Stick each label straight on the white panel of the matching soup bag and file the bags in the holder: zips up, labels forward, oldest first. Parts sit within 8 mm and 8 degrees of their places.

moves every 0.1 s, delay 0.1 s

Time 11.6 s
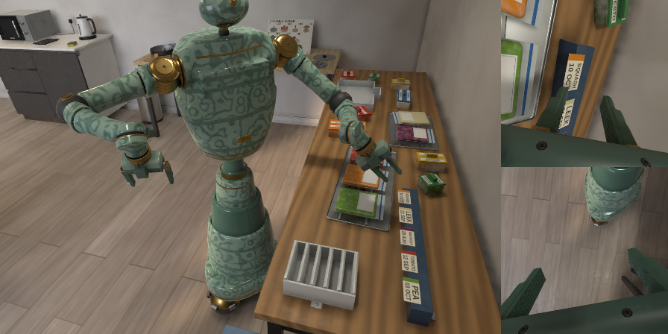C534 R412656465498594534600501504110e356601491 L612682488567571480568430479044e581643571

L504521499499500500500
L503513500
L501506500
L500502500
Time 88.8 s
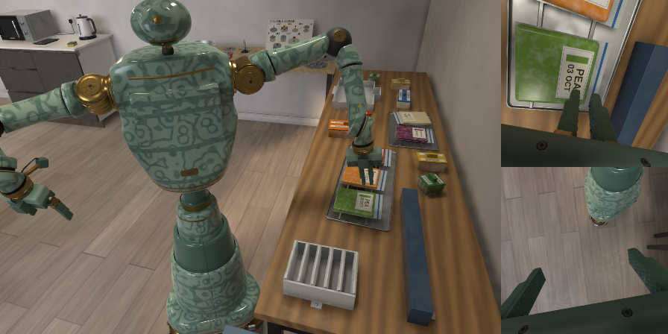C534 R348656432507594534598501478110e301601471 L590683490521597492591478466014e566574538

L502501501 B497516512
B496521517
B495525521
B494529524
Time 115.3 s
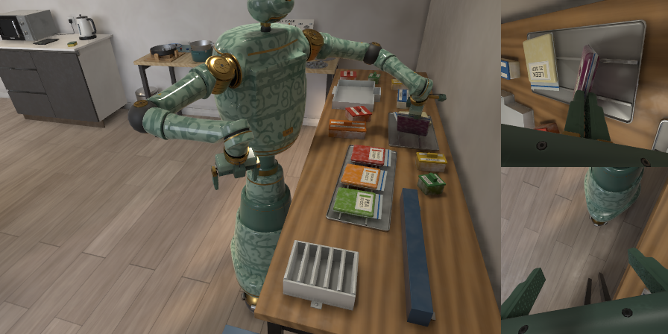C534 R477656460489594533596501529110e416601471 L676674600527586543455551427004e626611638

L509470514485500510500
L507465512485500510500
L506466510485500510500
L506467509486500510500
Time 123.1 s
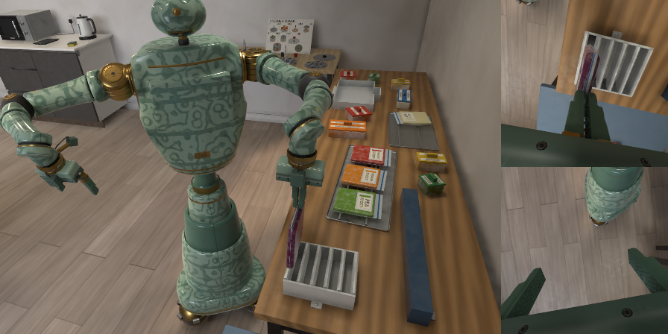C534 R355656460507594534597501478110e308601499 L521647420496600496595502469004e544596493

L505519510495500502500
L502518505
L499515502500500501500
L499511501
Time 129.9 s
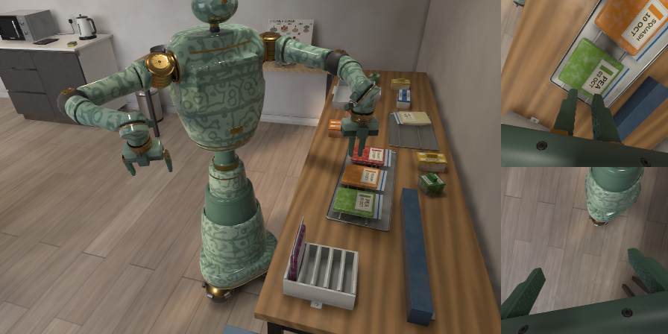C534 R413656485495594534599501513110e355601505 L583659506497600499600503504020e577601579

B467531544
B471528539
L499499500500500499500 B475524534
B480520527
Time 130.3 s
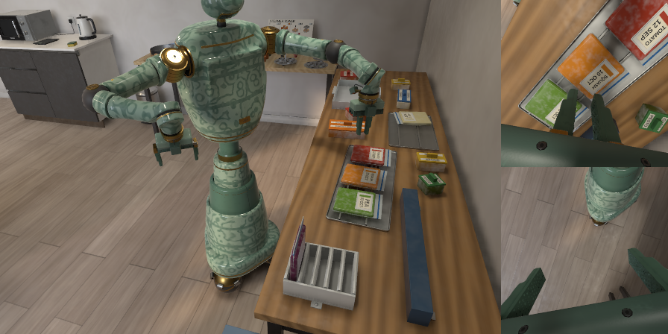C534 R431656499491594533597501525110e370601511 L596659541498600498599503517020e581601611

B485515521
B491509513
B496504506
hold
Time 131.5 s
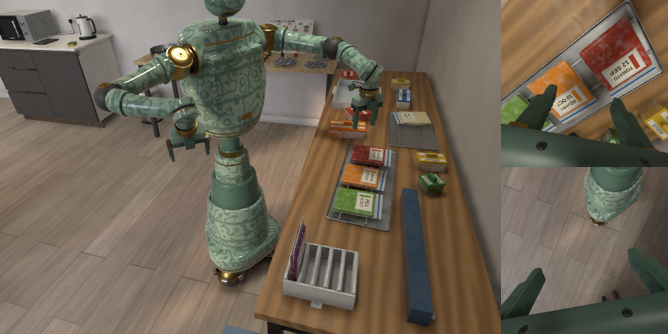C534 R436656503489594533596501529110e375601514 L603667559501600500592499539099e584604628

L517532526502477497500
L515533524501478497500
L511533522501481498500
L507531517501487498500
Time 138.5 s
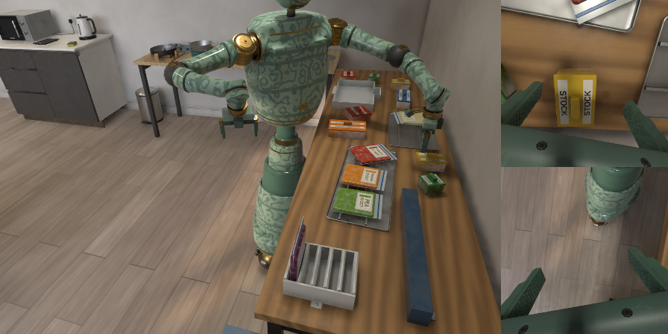C534 R480656537498594535600501503110e424601563 L668688555502600505544495590107e654614621

hold
hold
hold
hold
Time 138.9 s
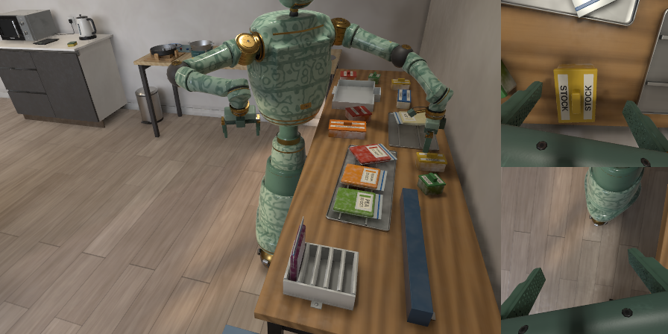C534 R480656537498594535600501503110e425601564 L669687555502600505544495589107e655614621

hold
hold
hold
hold
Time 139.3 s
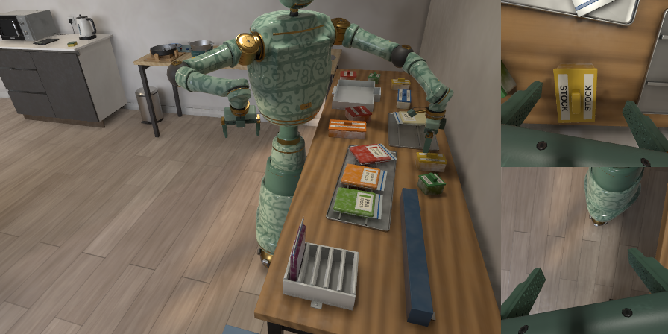C534 R481656538498594535600501503110e425601564 L669687555502600505544495589107e656614621

hold
hold
L498500503498503503460
L495500506496506506460
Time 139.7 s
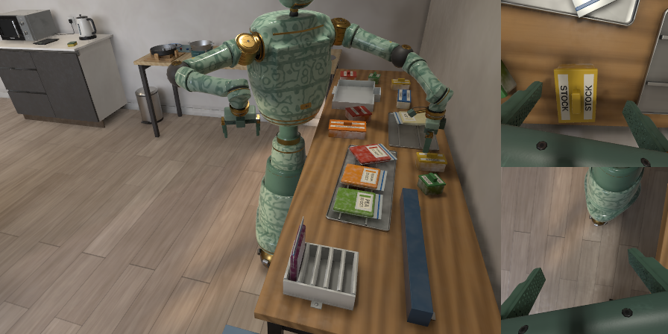C534 R481656537498594535600501503110e425601564 L668687555500600504546497589107e656614622

L493500510494511510460
L490500513491515513460
L487500516489517516460
L486500518489518517460
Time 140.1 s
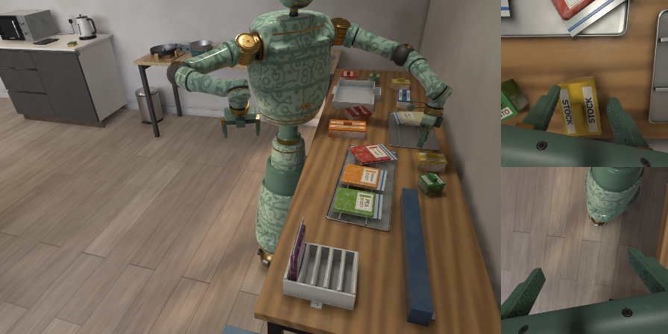C534 R481656538498594535600501503110e425601564 L664688560482598492562518576031e662616634

L486499518489519517489
L486499518489519517500
L486499518489518517500
L487499519489518518500
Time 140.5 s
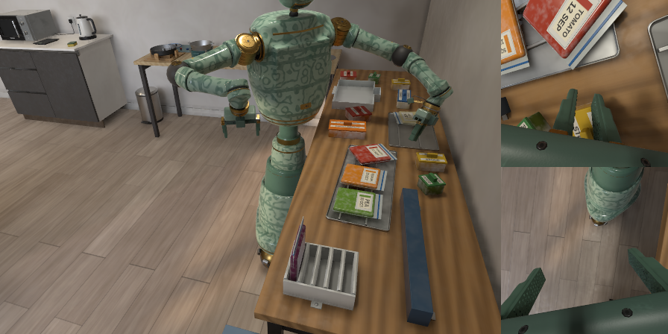C534 R481656538498594535600501503110e425601564 L656687568452586483572550548020e665621645

L487498519489519518500
L486498519489519517500
L486502518490517515500
L488508514492513512500
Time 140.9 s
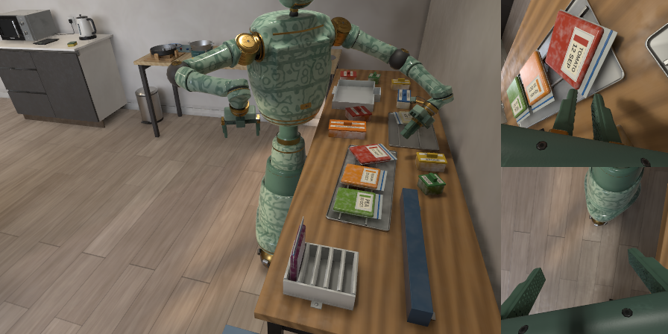C534 R481656538498594535600501503110e425601564 L650687576429569485567572518020e664626648

L490517509495509508500
L492523504497505504500
L493520502
L496514501
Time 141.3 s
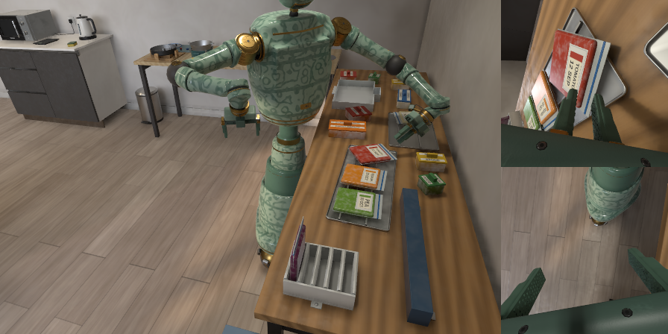C534 R481656537498594535600501503110e425601564 L647695577424564487563577511020e660632645

L498507500
hold
hold
hold
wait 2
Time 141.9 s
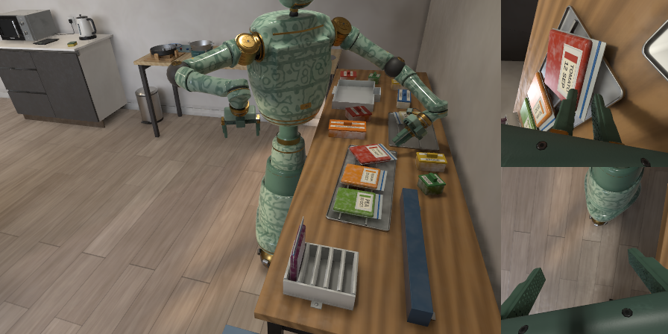C534 R481656538498594535600501503110e425601564 L646697577425564487564576511020e659633645

L498504500
L494510500
L490515501
L487517501500500501500
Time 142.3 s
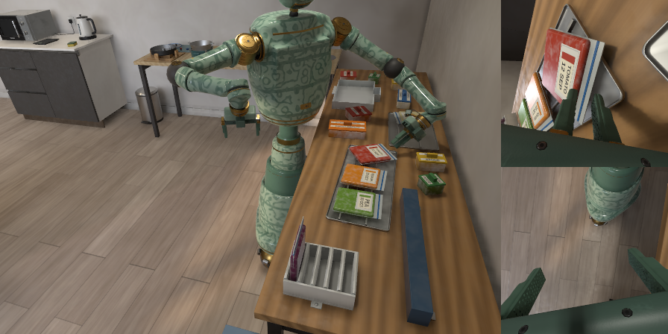C534 R481656538498594535600501503110e425601564 L643702577424564487563577511020e658635644

L487515499
L489511499
L491507499
L494504500
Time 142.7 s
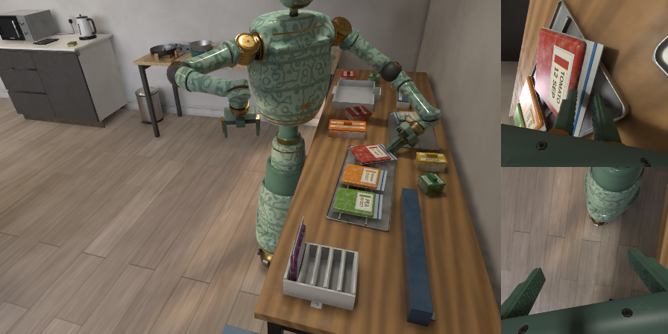C534 R481656538498594535600501503110e425601564 L639707576424564487563577511020e655638643

hold
hold
L500500500
L500500500500499500480
hold
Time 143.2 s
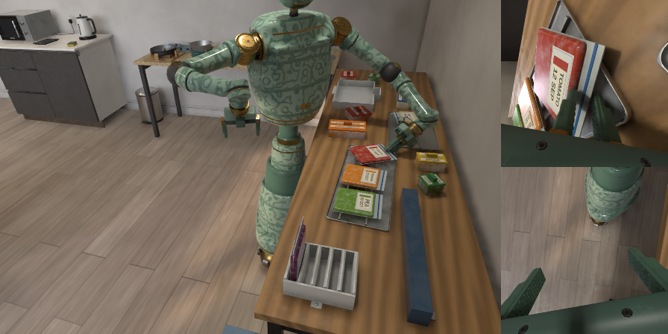C534 R481656538498594535600501503110e425601564 L638707576424564486563577511011e655639643

hold
hold
hold
hold
L501494501
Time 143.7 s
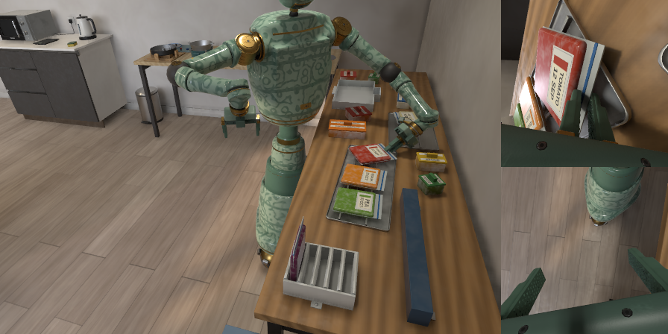C534 R481656538498594535600501503110e425601564 L638707577424563486562578511011e655639643

L500486500
L497475500e514486509
L492466499500500499500
L484460499501500497500
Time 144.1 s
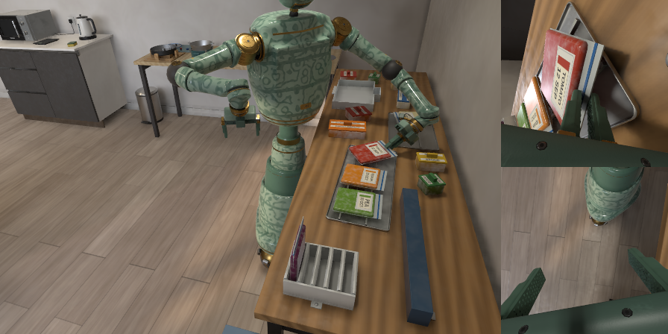C534 R481656538498594535600501503110e425601564 L637699576424564486563577511009e660634648

L476459498501500494500
L473464497501500489500
L472471497502500486500
L475479497502501484500
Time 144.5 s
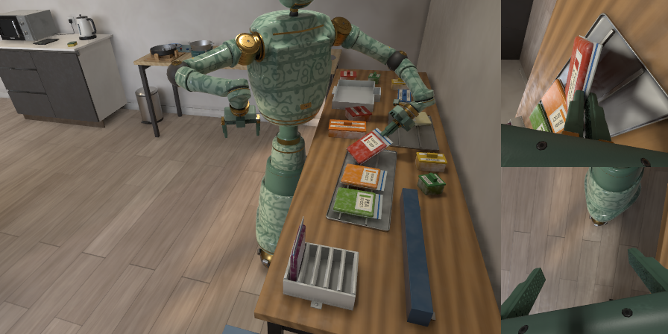C534 R481656538498594535600501503110e425601564 L626681574435575488573566514004e665625652

L478483498502501482500
L480480498503500482500
L482476499503500483500
L485471499502500483500
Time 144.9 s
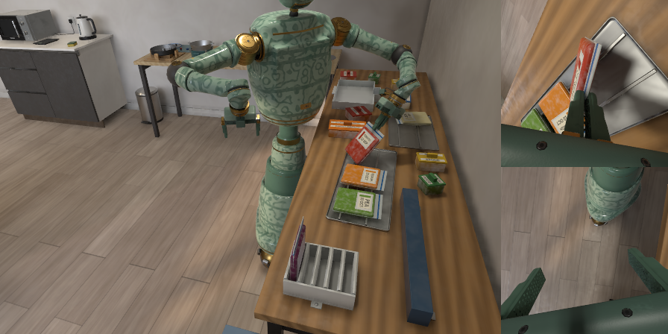C534 R481656538498594535600501503110e425601564 L618674573455589492587546516004e666618644

L487466499502500483500
L488466499502500483500
L488467499502500484500
L489463499502500485500
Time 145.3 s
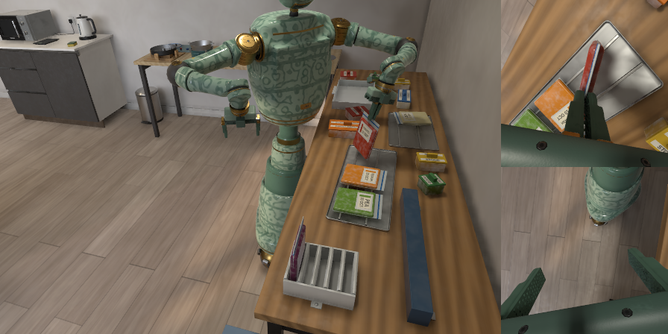C534 R481656538498594535600501503110e425601564 L612659572483599497597517517004e664605632

L490459499501500487500
L492463499501500491500
L494472500501500494500
L497485500
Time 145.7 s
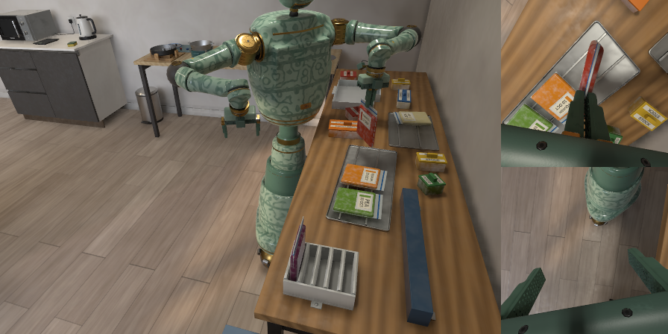C534 R481656538498594535600501503110e425601564 L609645571499600500598501517004e660591623

L499494500
L500498501500500500500
hold
hold
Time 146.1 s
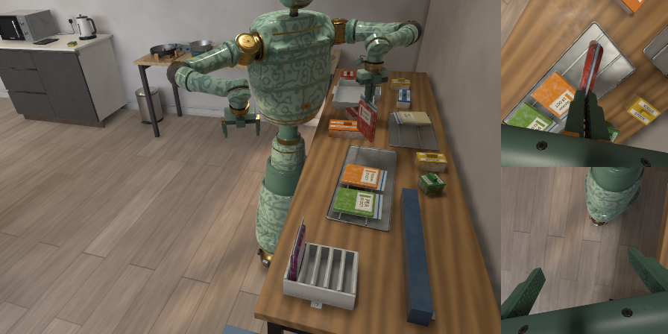C534 R481656538498594535600501503110e425601564 L609644571500600500598500518004e660590623

B501499498
B504497496
B507494493
B510492490
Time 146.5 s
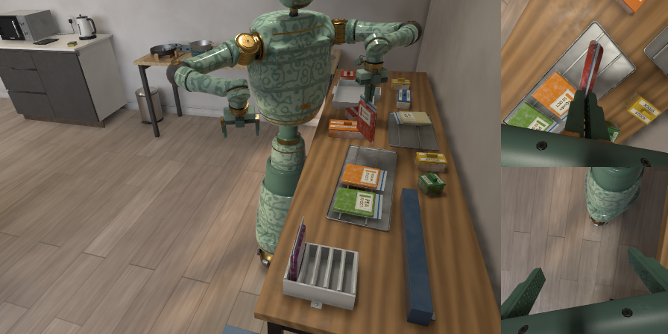C534 R479656537499594534600501502110e423601563 L607644569499600500599501516004e659590619

B512490487
B514488484
B517486482
B519484480
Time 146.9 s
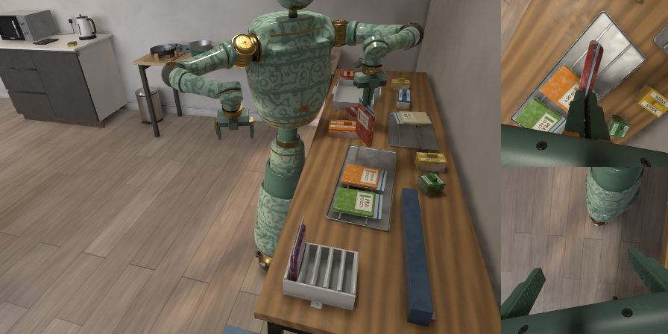C534 R473656532500594535600501498110e418601560 L603644559499600500599501512004e655590606

B521483477
B523481475
B525479473
B526478472
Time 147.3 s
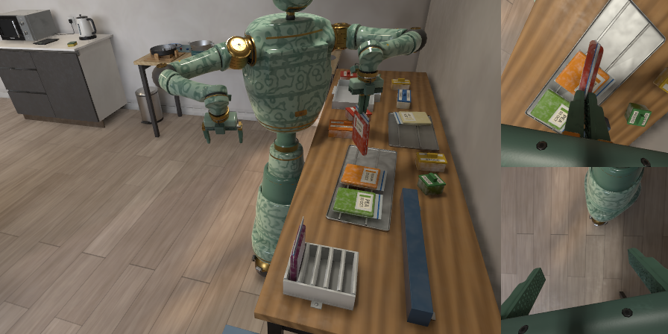C534 R460656524503594534599501489110e408601557 L592644540499600500600501504004e649590584

B527477471
B528476469
B528476468
B529476468
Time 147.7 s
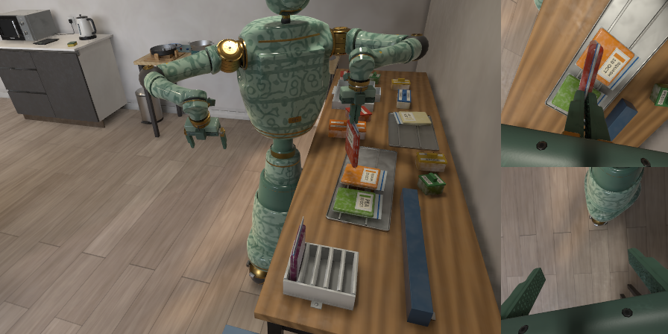C534 R447656517506594534598501481110e396601554 L579644522500600500600501496004e638590558

B530475468
B530475468
B529475469
B528476469
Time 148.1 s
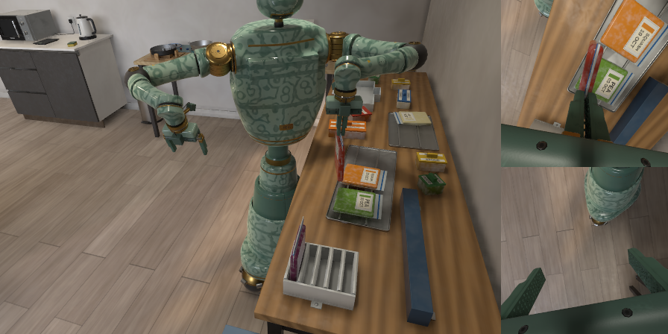C534 R428656509510594533596501470110e384601551 L560644499500600501599501485004e625590532

B527477470
B526478471
B526478472
B524480474
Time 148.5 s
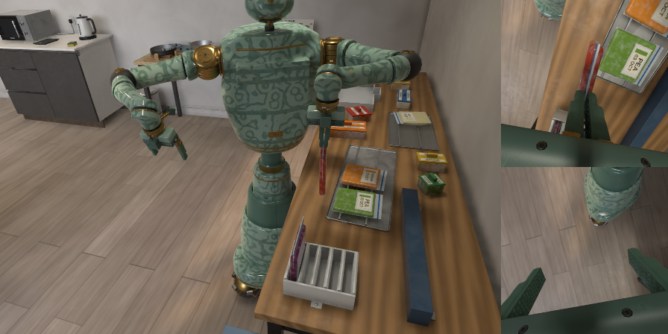C534 R414656505512594532593501463110e372601551 L545644485500600501597500477004e610590510

B522482476
B520483478
B518485481
B516487484
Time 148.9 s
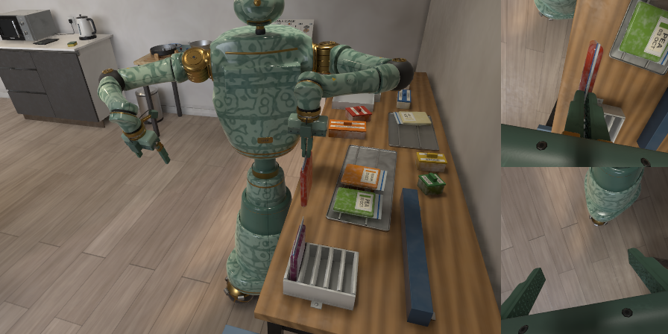C534 R400656501515594531590501456110e363601551 L529644471500600501595500470004e598590493

B514489486
B511491488
B508493491
B505496494
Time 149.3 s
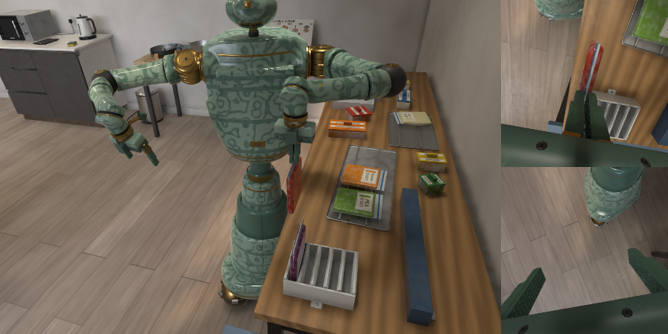C534 R394656500516594531588501453110e358601551 L522644466500600501594500466004e591590485

hold
hold
L508498498
L515498493500499500500
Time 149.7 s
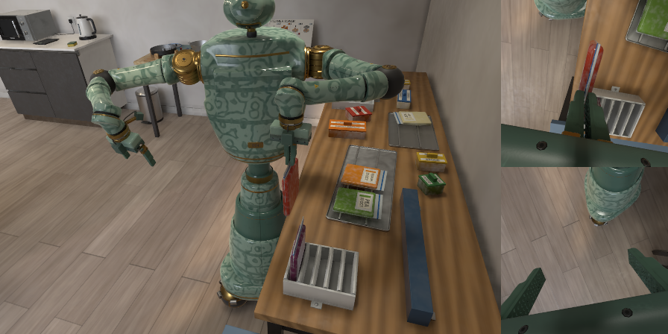C534 R393656500516594531588501452110e358601551 L521644465500600501594501466004e591590484

L527499487500498501500
L536499481
L539498477500498501500
L534498473500498501500
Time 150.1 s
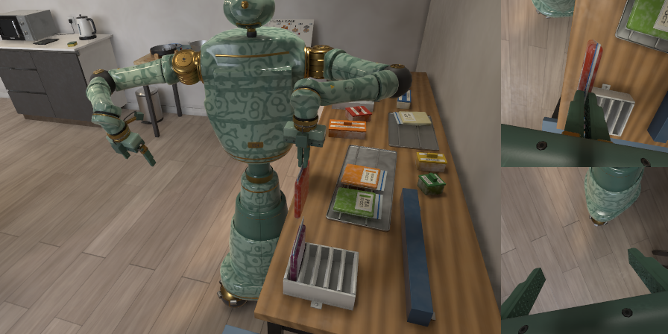C534 R393656500516594531588501452110e358601551 L534644459498600501595502467004e601592490

L518498467
L502498461500499500500
L489498457
L482499454
